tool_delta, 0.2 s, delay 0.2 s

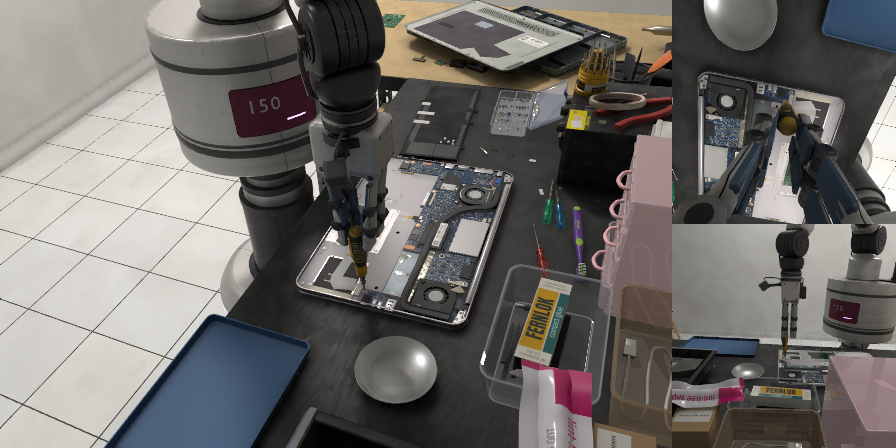R -15 490 602, 1 100 2, -90 0 43, 20. Camera 616, -6 63 78, 100 10 0

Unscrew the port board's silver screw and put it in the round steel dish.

R500503501499500429490
